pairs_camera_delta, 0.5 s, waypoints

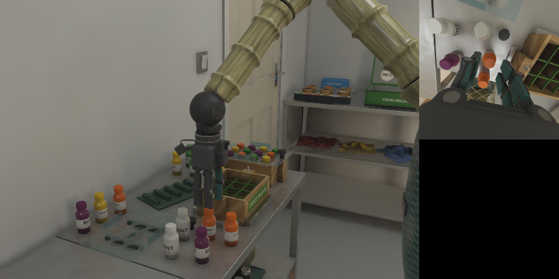R -3 146 1053, 1 95 30, 47 -27 84, 43. Base. Camera 1399, -1 -95 -30

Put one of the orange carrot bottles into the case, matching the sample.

position x=+0 y=+29 z=+10 rotation rx=-0.1 ry=-0.1 rz=+0.1 | base forward=+0 left=+0 turn_left=+0.0
